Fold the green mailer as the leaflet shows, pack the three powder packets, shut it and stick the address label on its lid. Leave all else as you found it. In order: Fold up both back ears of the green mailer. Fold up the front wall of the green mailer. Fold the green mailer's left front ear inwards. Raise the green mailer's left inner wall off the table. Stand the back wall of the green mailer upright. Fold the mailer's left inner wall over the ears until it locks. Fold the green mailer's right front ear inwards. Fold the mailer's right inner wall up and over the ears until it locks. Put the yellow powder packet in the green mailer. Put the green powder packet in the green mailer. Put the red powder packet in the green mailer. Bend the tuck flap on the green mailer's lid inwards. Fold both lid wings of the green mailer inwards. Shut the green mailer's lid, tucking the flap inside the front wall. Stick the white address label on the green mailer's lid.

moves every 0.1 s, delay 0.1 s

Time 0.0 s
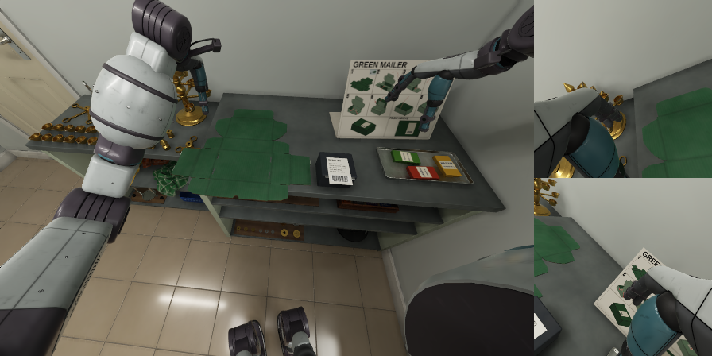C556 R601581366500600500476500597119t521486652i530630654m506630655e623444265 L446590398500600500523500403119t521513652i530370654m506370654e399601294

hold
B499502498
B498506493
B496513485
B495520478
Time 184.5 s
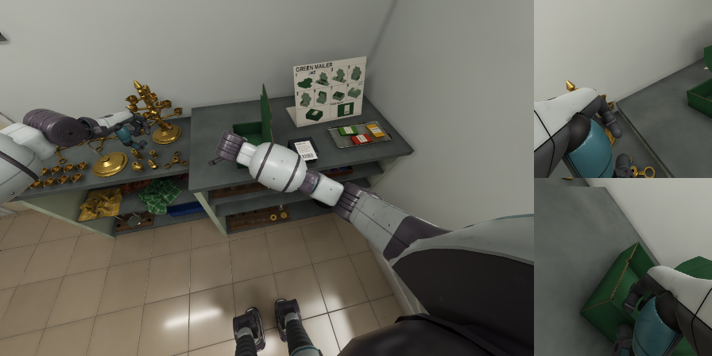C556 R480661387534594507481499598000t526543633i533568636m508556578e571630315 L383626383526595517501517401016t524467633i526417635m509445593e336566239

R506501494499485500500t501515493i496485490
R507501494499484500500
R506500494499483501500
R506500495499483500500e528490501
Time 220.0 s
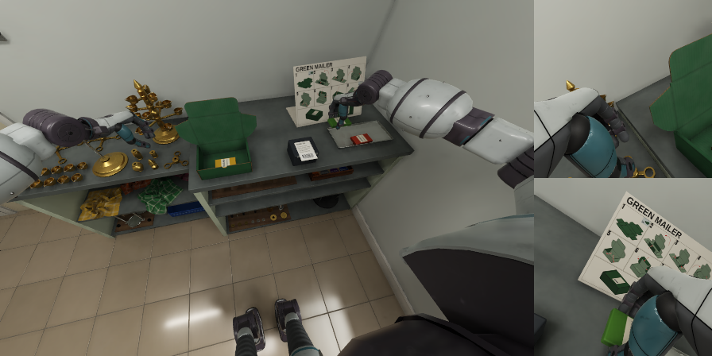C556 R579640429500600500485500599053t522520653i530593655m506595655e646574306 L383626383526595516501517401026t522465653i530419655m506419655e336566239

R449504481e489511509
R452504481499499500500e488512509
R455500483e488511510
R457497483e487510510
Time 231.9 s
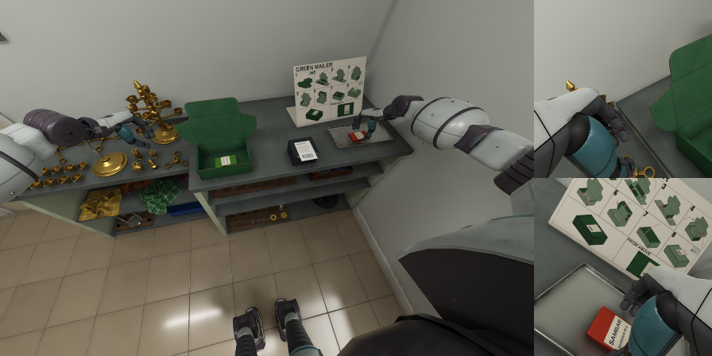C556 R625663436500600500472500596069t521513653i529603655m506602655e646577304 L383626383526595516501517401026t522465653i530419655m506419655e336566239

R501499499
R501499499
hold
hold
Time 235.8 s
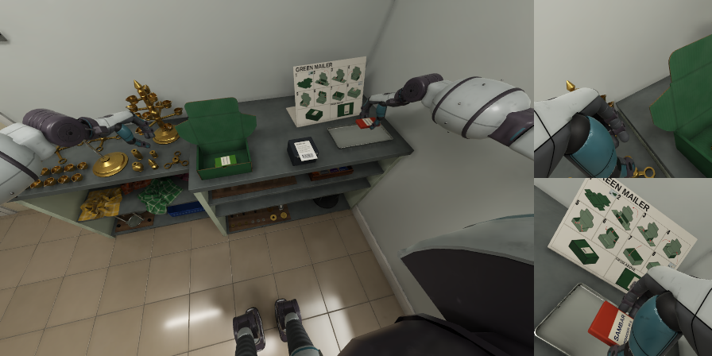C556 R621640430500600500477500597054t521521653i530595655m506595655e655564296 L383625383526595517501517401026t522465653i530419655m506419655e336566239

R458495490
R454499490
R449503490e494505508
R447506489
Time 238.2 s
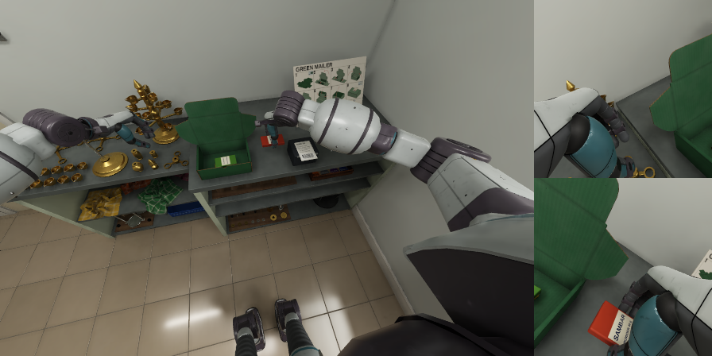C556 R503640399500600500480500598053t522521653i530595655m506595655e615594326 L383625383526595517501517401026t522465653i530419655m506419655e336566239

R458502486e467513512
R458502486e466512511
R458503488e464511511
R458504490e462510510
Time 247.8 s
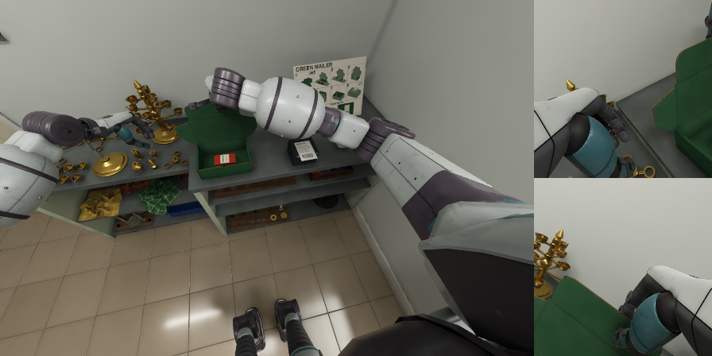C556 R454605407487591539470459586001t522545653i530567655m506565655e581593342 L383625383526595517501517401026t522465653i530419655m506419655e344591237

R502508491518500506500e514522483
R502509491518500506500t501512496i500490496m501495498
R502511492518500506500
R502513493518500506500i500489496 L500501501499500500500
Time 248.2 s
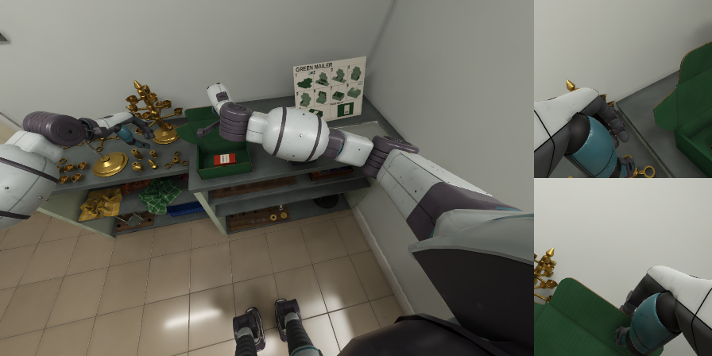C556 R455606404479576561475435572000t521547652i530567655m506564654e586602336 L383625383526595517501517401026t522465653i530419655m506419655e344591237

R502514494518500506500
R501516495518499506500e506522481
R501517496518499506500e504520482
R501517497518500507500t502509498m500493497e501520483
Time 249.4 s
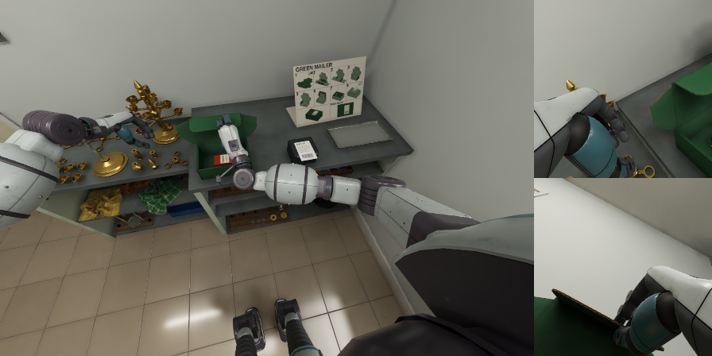C556 R456619400468516593495401516001t521547653i530568655m506569656e586623319 L383625383526595516501516401026t522465653i530419655m506419655e344591238

R500498501496500499500t500500499i500500499m500498499
Rm500498499
Rt500498499i500502499m500500498
Rt500492500i500507500m501507499
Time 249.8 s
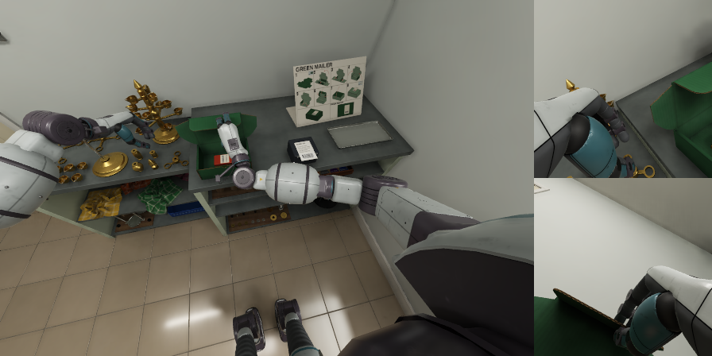C556 R456618399468520593493402519003t521546652i530570655m505570656e587622318 L383625383526595516501516401026t522465653i530419655m506419655e344591237

Rt500489501i500511500m501509498
Rt500487501i499514499m501513498
Ri499512499m501512498
R499501500t500496500i499508499m500508498
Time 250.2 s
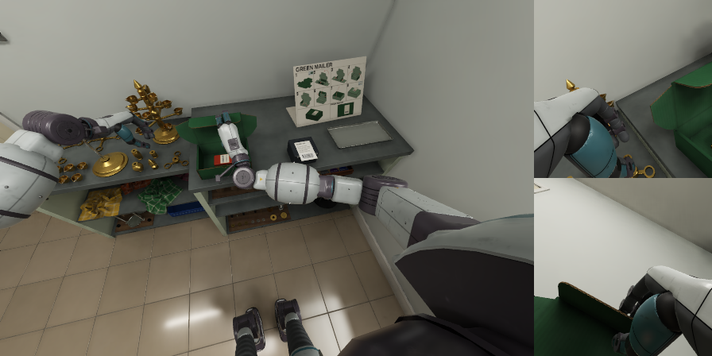C556 R456619399468521592493402520025t521536653i530582655m506581655e587622318 L383625383526595516501516401026t522465653i530419655m506419655e344591237

Rt501500500
Ri500499500
R502498495499500499500t501502500i500502500m500503501 L501499501
R505492486497500499500t500506499i500498500m500501501 L504497502500499499500
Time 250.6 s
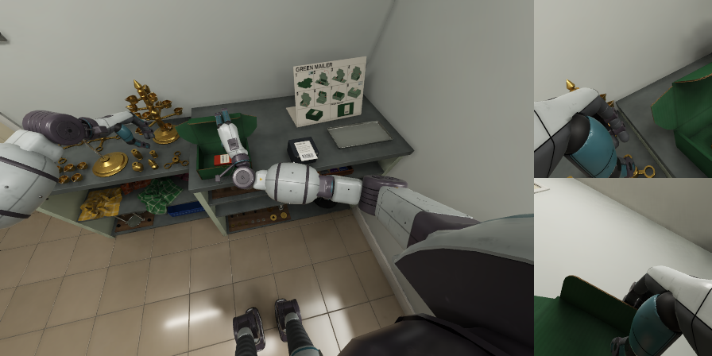C556 R456619399468521592493402520037t521532653i529590654m506590653e587622318 L383625383526595516501516401026t522465653i530419655m506419655e344591237

R508485477494500498500t501511498i500495500m500498501 L507494504501498499500
R510479469492500497500t501513497i500492499m500496500e519495496 L510491506501498499500
R512478468491500497500e520493497 L512489507501498498500
R513479472490499497500t500506498i500495499m500497499e518493498 L512489507501497498500
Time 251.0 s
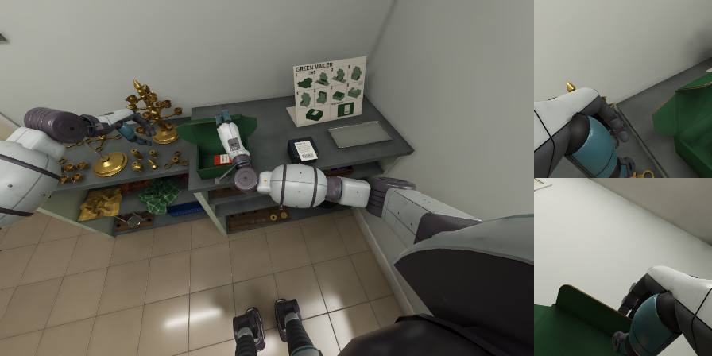C556 R459613390469529590490404527025t522542651i529587654m506589654e593621316 L386623384527595517503517402026t522465653i530419655m506419655e345592239

R515481481488499498500t500504500i500497500m500497500e518491500 L512489508501497498500
R517480490486499499500t499488504i501504502m500501501e517486503 L512487508501497498500
R519480498485499499500i501501501m500498501e518481506 L512486508501497498500
R521481504483499499500t499489502i500498501m500497501e520477509 L512488508501497498500
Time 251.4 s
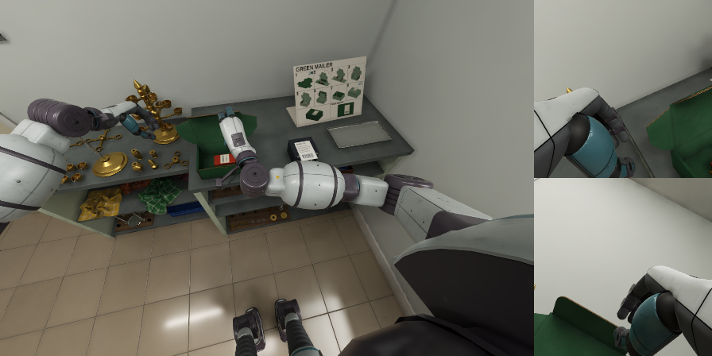C556 R465605380469546583487411544018t522546651i529583654m506586654e601617316 L391617388529594520508518402026t522465653i530419655m506419655e347593242

R522483511482498500500m500496500e521473511 L512489507501498498500
R523483516482498500500m500497500e522469512 L511488507501498499500
R523486521481498500500e522466511 L511489507501497498500
R522488524480498501500e522465510 L512491508
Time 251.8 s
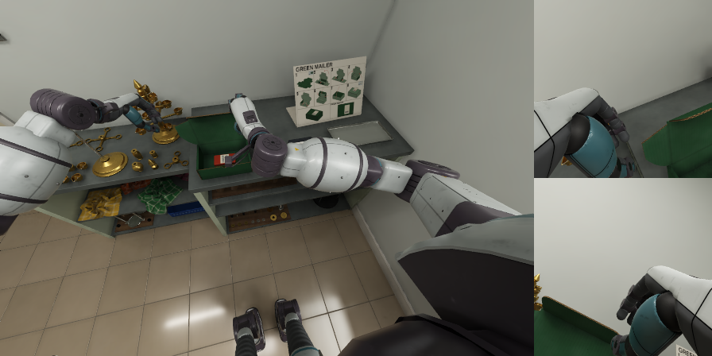C556 R475598384467565568485425565026t521535653i530581655m506583654e610606320 L396612391531592522512520403026t522465653i530419655m506419655e348594246

R522490527480498501500e520465509 L511492507500498499500
R521494529480498501500e518468508 L510495506500498499500
R519497530481498502500e514471507 L510496506501498498500
R517500530483498502500 L509498506501498499500
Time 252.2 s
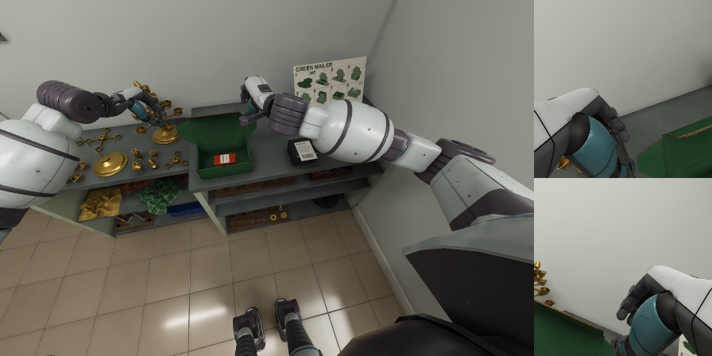C556 R484595394464582545483447583026t521535653i530581655m506582654e619591324 L401608394532592524516520403026t522465653i530419655m506419655e350595251

R513504530484498502500 L508500506501498499500
R510508528485498502500 L507504506
R506514525488499501500 L506508505
R502518522490499501500 L506510504
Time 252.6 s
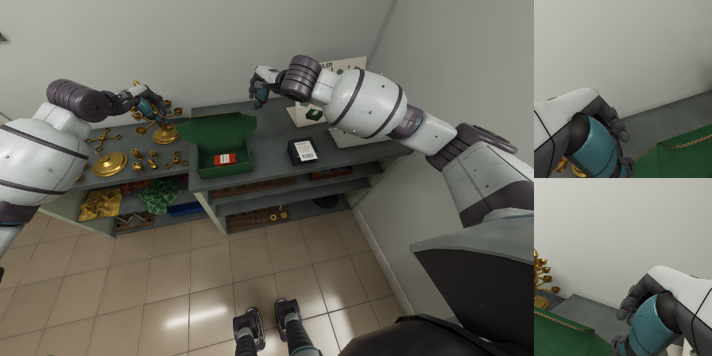C556 R489597406461589523482468593026t521535653i529581655m506582654e621583327 L405608397533591526519521404026t522465653i530419655m506419655e353598253

R497525517492499501500 L505512504
R492529513496500501500e489507504 L505513504
R489531508498500500500 L505513503
R488527504 L503511503
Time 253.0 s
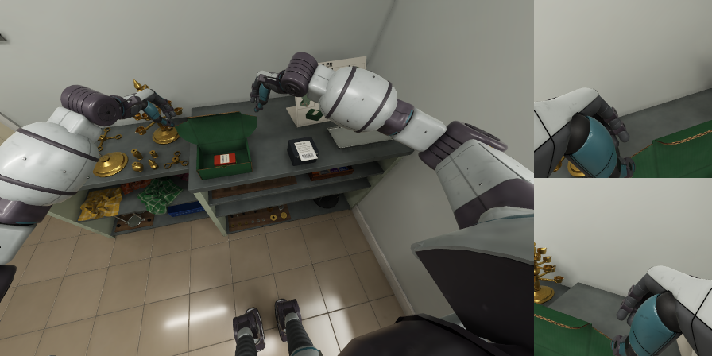C556 R489607413459591512481479596026t521535653i529581655m506582654e618584329 L407613398533591526519521404026t522465653i530419655m506419655e355600255

R492520502 L501508502
R496509501
hold
hold
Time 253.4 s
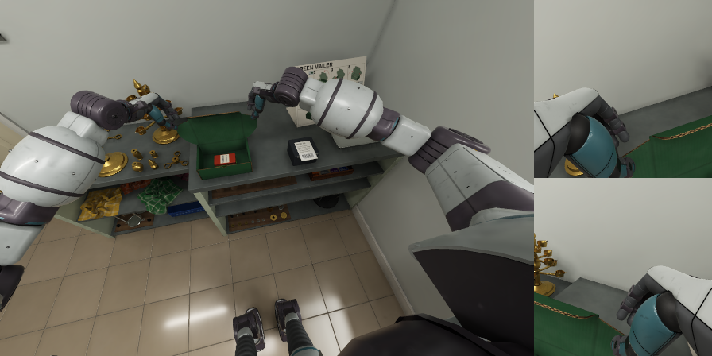C556 R485616415459591511481480596026t521535653i529581655m506582654e614588329 L408617399533591526519521404026t522465653i530419655m506419655e356602255

hold
R496510500t500502500i500497500m500497500 L504510503t500497500i500504500m500504500
R492519501t500504500i500495500m500495500 L507519506t500495500i500505500m500505500
R490524502499501500500i500495500 L509524508499501500500i500505500m500505500
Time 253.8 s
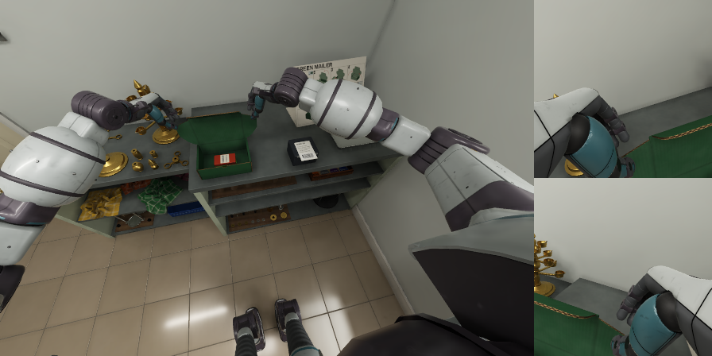C556 R484617415459591511481479596025t521535653i529580655m506581654e613589330 L409618400533591526519521404025t522465653i530420655m506419655e357602255

R491520503t500504500i500495500m500495500 L508520508t500496500i500505500m500505500
R495512501t500504500i500495500m500495500 L505512505t500496500i500505500m500505500
R499505500i500495500m500495500 Lt500496500i500505500m500505500
Rt500504500i500495500m500495500 Lt499496500i500506500m500505500
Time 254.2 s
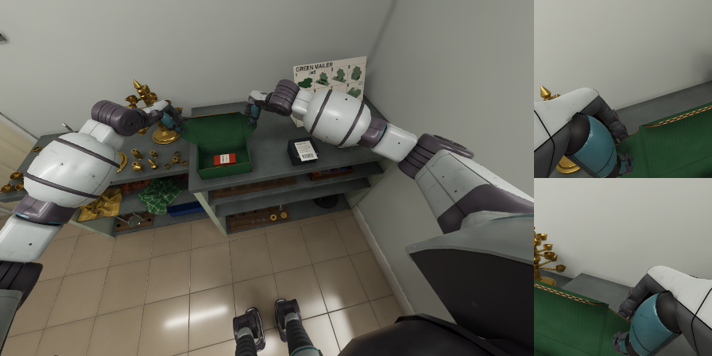C556 R481625415460591511481481596014t522540653i529574655m506575654e610594329 L412626402533591525518520404013t522459653i530426655m506426655e360606257

Rt500504500i500494500m500495500 Lt499496500i500506500m500505500
Rt500504500i500499500m500495500 Lt500496500i500506500m500505500
R500500500500501500500t500504500m500495500 L500501500500499499500t500495500m500505500
R500500498500504501500t499504500m500496500 L500501498500496499500t500498499i500503499m500501499
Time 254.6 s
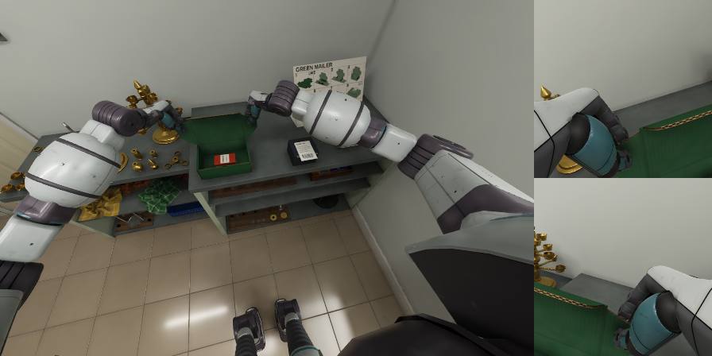C556 R481625416459591511482480596004t522545653i529569655m506569655e610594329 L412626403533591525518520404002t521455653i530433655m506432655e360606257

R500501496499508501500t499504500m499500500 L501501496500492498500t501493497i500505497m500501498
R500501494499512502500t500502499i500497499m500499499e495509498 L502501495500488497500t501488495i500509496m500503497
R500500493499514503500t501506498i500493498m500496498 L502500494500486496500t501487495
R500501493499515504500t502511496i500490497m501493497 L503500493500485496500t501488496
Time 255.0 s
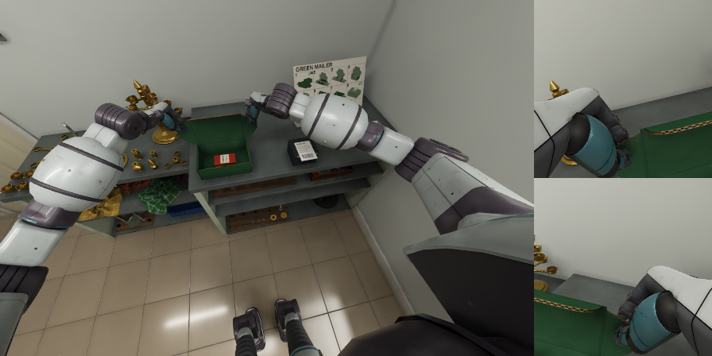C556 R481625414459590515493481598001t521548653i529570655m506568655e608597328 L412626401533590529529519406000t521453652i530435654m506433654e362609255

R499500493499516504500t502512496i500492497 L504500493500484496500
R498501492499516504500t502513496m500493497 L505501493501484495500m501505498
R497501491499516505500 L506501493501485495500t502488496
R496502491499515506500m500492497 L506501493501485495500
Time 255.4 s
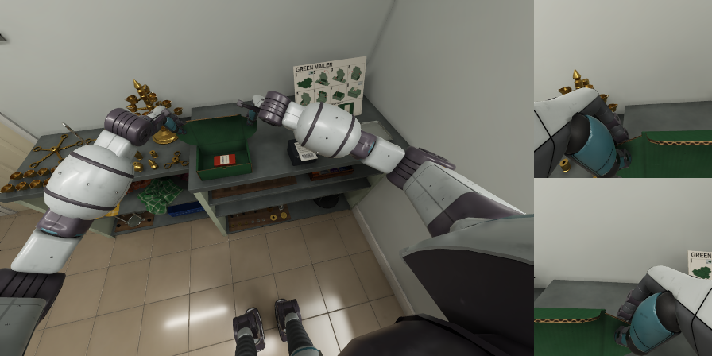C556 R481625412457588523516483597000t521548653i530566654m506568655e604603326 L413626399532587537551517416000t520453652i530435654m505432654e367617253

R496501491499515506500e485515497 L507501494502485494500e517517499
R495501491499515506500e483514498 L509502495501485493500t504489497e518516501
R494501492499515506500e481515497 L509502495501485493500
R493501492498515507500e479516497 L510502495501485493500
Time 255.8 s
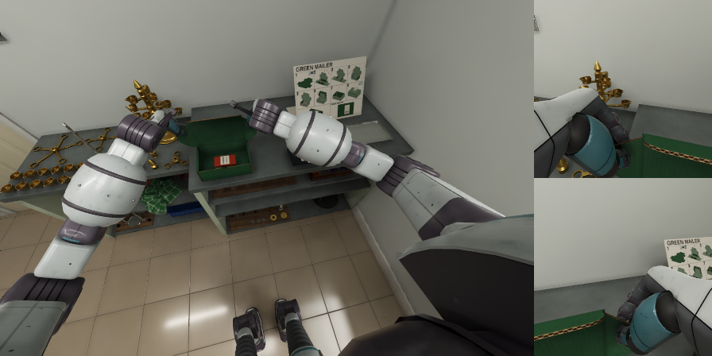C556 R481625408456584531539487591000t520549653i530567654m505567655e599610324 L415626396530584545570513430000t519452652i530435654m506431654e374624252

R493502492497514508500 L511502495500485492500
R492502493497514507500 L510502496499486492500
R492502494496514507500t503512496i500490497m501496498 L510502497499486492500
R492501495495514507500 L510502498498486492500
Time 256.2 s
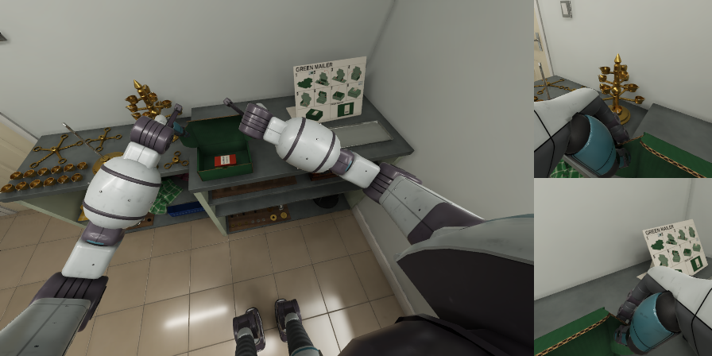C556 R479626406455581538559495580000t521548653i530568654m505565654e591617322 L417626394528581552585504447000t520452652i530434655m506432654e383631253

R493501496494513507500 L509502499497487491500
R492501496494513507500e476508500 L509502500496487491500t504489497i499510496e522507515
R492502495494513507500 L510503500497487491500e522506513
R490504491497512508500 L513505497501488491500e523511505
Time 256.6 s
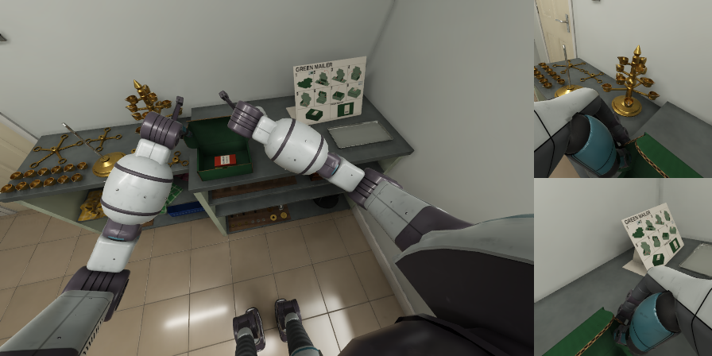C556 R477626404454579541574508566000t522548653i530569655m506565654e581621322 L420626393527579555593492466000t521452652i530433655m506433654e393635258

R489507487501511508500 L515508493505489493500e522515494
R491510484507507507500 L513511489509493497500m500502499
R494513484512502505500 L510514488513498500500
R497516484515498503500 L507517487515501503500
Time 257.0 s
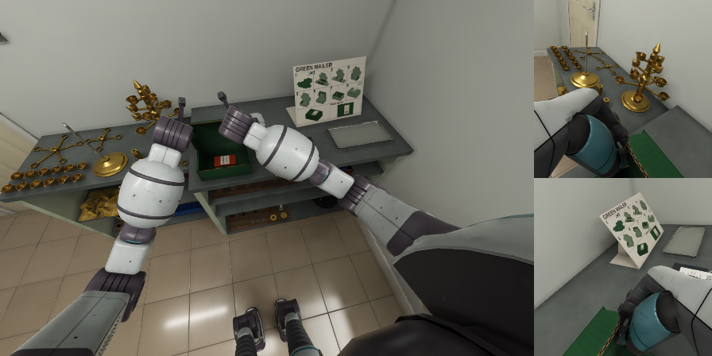C556 R475627401453572551583516553000t524547653i531570655m506566654e575627318 L423628391525572565597484480000t522453653i530432655m506435653e400641255

R498518484517496502500e524511479 L505519486516502505500
R499519486517497502500e524509479 L505520488516503504500
R498520487516497503500e519509479 L505520489516502503500
R498519489515498503500e516509480 L504520490516502503500
